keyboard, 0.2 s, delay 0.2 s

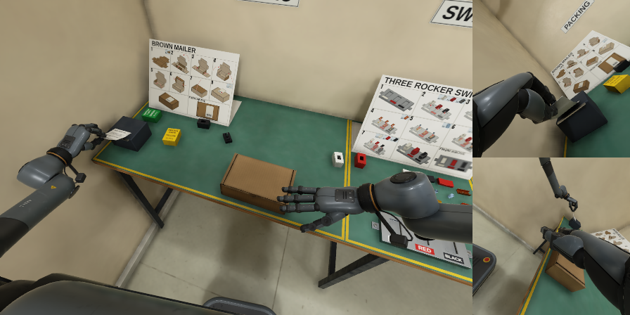R 212 557 229, -14 99 3, -95 -14 29, 45, tips 71 87 86, 33 143 96, 6 154 101, -22 147 93. L -483 562 533, 10 70 71, -23 71 -67, 0, tips 17 -41 123, 24 -53 125, 6 -53 124, -13 -42 57. Base. Head 10 52. Camera 1514, 0 79 62, 100 0 0

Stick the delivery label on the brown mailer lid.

L> d1 r23 s16
